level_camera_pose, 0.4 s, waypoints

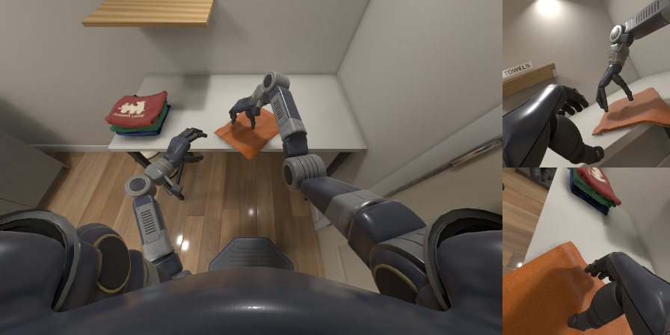R -34 540 533, -1 100 1, -93 -2 38, 78, tips 15 2 125, 21 96 127, 4 96 126, -12 97 121, -28 97 106. L -184 502 379, 48 64 59, -21 74 -64, 70, tips 15 -4 124, 21 -89 125, 4 -89 125, -13 -90 121, -28 -91 109. Base. Head 0 60. Camera 584, 0 87 50, 100 0 0
R492635383499600501407498538078t500500500i500500500m500500500r500500500l500500500 L454625345548564559479574436070t500500500i500500500m500500500r500500500l500500500 B500500500 E500500

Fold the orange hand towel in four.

R498634383499600501423498563086t500494499i500503498m500502500r500501500l500501500 Lt500501500 E500499
